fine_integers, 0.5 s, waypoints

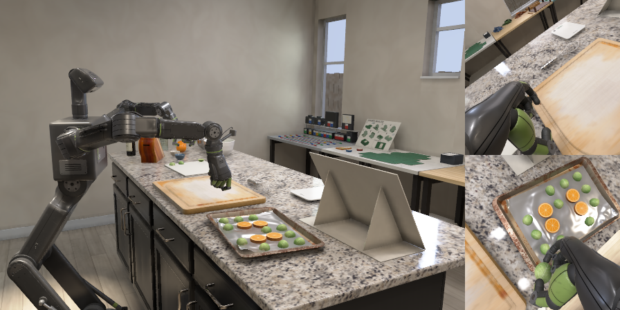R 583 -303 143, -24 57 -79, 54 -59 -59, 19, tips 17 22 107, 17 69 108, 6 44 66, -10 42 59, -22 40 54. L 461 261 197, -3 -23 -97, -99 -9 5, 29, tips 16 -16 107, 16 -78 107, 7 -44 74, -10 -41 66, -21 -39 59. Base. Camera 470 -1796 534, 11 98 -18, 99 -12 0
58345,-30322,14336,-23401,-8194,576,1941,1716,2212,10659,1692,6919,10795,637,4387,6612,-976,4150,5913,-2162,4008,5403,46080,26079,19706,21815,-19793,2002,2928,1604,-1639,10675,1610,-7764,10739,658,-4371,7431,-1034,-4050,6632,-2116,-3919,5942,0,0,0

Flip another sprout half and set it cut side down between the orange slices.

65774,-47385,8603,-28541,-11776,289,1613,1659,2331,10581,1796,6544,10649,634,4388,6651,-986,4158,5946,-2137,4006,5417,43636,27449,18248,22213,-21891,304,2890,1597,-1642,10666,1612,-7736,10743,659,-4379,7388,-1043,-4057,6643,-2117,-3987,5885,1,15,4
